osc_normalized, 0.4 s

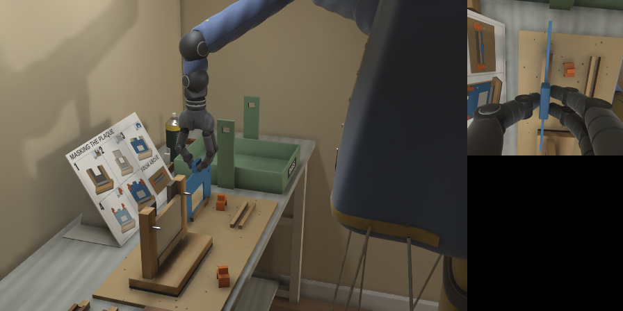R 669 -337 174, 0 0 -100, -100 -7 0, 8, tips 0 -16 176, 15 14 178, -15 14 177. Camera 1 1133 843, 32 -87 -37, -94 -35 1

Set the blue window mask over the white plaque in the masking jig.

[-0.033, 0.012, 0.243, 0.000, 0.000, 0.000, 1.00, 0.000, 0.000, 0.000, 0.000, 0.000, 0.000, 0.000, 0.000, 0.000]
